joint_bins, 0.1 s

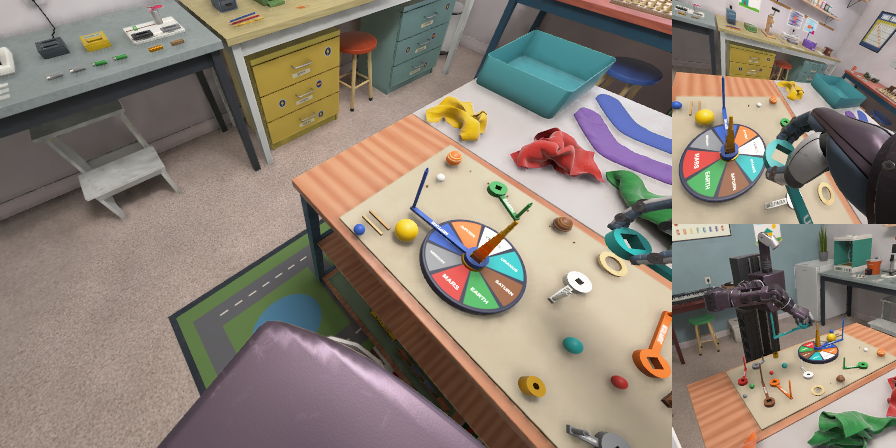R joints 112 69 -105 111 110 -53 15, 465 -181 225, -16 29 -94, 87 49 0, 36, tips 12 15 105, 20 63 105, 5 65 105, -8 36 47, -18 35 43. Torso joints 569. Base. Camera 106 38 520, 43 32 -85, 59 -80 0

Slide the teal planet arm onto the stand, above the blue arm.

123 121 131 124 136 126 114 67 128 128 128 128 128 128 128 128 128 128 128 128 128 128 128 128 128 128 128
